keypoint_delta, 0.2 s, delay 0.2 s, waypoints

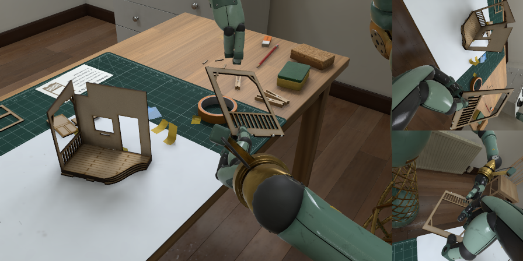R 60 287 600, 12 96 25, 9 24 -97, 17, tips 14 19 90, 14 60 92, 5 36 62. L 63 352 470, 18 -12 98, 41 -89 -19, 0, tips 13 -33 104, 18 -44 105, 3 -43 105. Camera 543, 0 59 81, 100 0 0

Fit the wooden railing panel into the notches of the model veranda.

R472488484520485525499498520t500500500i500500500m500500500 L490502491479505504472501502t501490497i499507497m501504498
